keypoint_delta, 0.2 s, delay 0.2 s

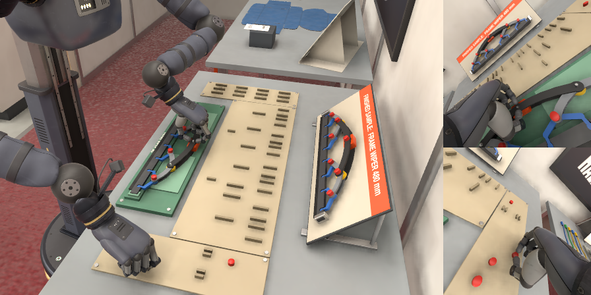R -158 651 495, -1 100 -1, 92 0 -40, 2, tips 17 34 106, 18 57 108, 7 44 68, -9 40 60, -21 40 55. L -68 635 915, 2 100 0, -97 2 24, 6, tips 18 -31 107, 18 -60 109, 7 -44 66, -10 -41 59, -21 -40 54. Camera 658, 1 58 81, 100 -2 0

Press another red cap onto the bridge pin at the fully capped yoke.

R508465572506499500498499505t500505498i501493496m500500497r499500497l501501498 L500490501491500502509500498t500505500i499493499m500500504r500500502l500501503
